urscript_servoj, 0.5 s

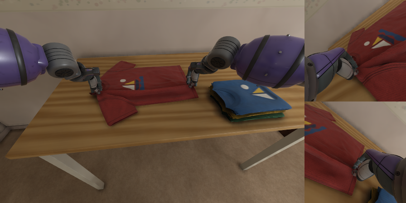R joints 125 54 -93 97 -119 60 -128, 632 -236 35, 0 0 -100, 100 1 0, 0, tips 17 46 121, 21 59 125, 3 54 123, -12 53 122. L joints -31 138 52 99 66 -47 70, 630 187 35, 0 0 -100, -100 0 0, 0, tips 15 -45 121, 20 -60 125, 5 -60 125, -12 -54 122. Torso joints 272. Base. Head -6 45. Camera 207 -9 376, 70 -7 -71, -11 -99 0
servoj([2.1749, 0.9426, -1.6313, 1.6975, -2.0838, 1.0470, -2.2427]) # right
rq_move(255) # right
set_thumb([0.017, 0.046, 0.121]) # right
set_index([0.021, 0.059, 0.125]) # right
set_middle([0.003, 0.054, 0.123]) # right
set_ring([-0.012, 0.053, 0.122]) # right
servoj([-0.5442, 2.4146, 0.9092, 1.7266, 1.1588, -0.8137, 1.2304]) # left
rq_move(255) # left
set_thumb([0.015, -0.045, 0.121]) # left
set_index([0.020, -0.060, 0.125]) # left
set_middle([0.005, -0.060, 0.125]) # left
set_ring([-0.012, -0.054, 0.122]) # left
set_torso([0.272])
set_base([0.000, 0.000, 0.0000])
set_head([-0.1056, 0.7855])

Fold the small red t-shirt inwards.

servoj([2.2429, 0.9077, -1.6072, 1.6284, -1.9990, 1.0962, -2.3175]) # right
set_thumb([0.021, 0.076, 0.102]) # right
set_index([0.020, 0.034, 0.114]) # right
set_middle([0.005, 0.046, 0.119]) # right
set_ring([-0.012, 0.052, 0.122]) # right
servoj([-0.4852, 2.4374, 0.9326, 1.6564, 1.2975, -0.8447, 1.1118]) # left
set_thumb([0.021, -0.076, 0.102]) # left
set_index([0.020, -0.035, 0.114]) # left
set_middle([0.005, -0.047, 0.119]) # left
